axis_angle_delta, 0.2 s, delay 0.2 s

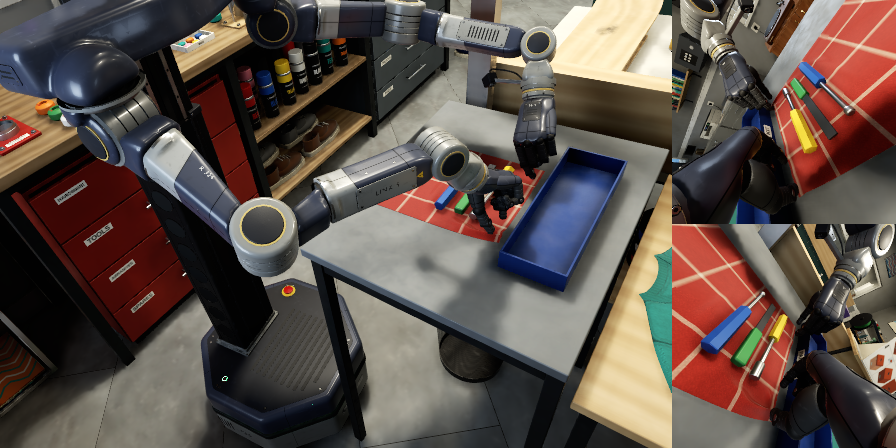R 604 95 29, 30 -8 -95, 25 97 0, 18, tips 14 23 124, 16 70 126, 6 43 74, -10 40 66, -21 39 59. L 634 277 29, 32 -2 -95, 5 100 0, 17, tips 15 -24 124, 15 -70 125, 6 -44 74, -9 -40 66, -21 -39 59. Base. Camera 735 -605 691, -43 60 -68, 87 47 -13

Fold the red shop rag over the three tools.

right position: 0.1 -0.3 -0.1; gripper: 1.8; thumb: 0.1 0.0 0.0; index: 0.0 0.1 0.0; middle: 0.0 0.0 0.0; ring: 0.0 0.0 0.0; little: 0.0 0.0 0.0
left position: 0.0 0.1 0.0; gripper: 1.7; thumb: 0.0 0.0 0.0; index: 0.0 0.0 0.0; middle: 0.0 0.0 0.0; ring: 0.0 0.0 -0.1; little: 0.0 0.0 -0.1
base: 0.0 0.0 0.0
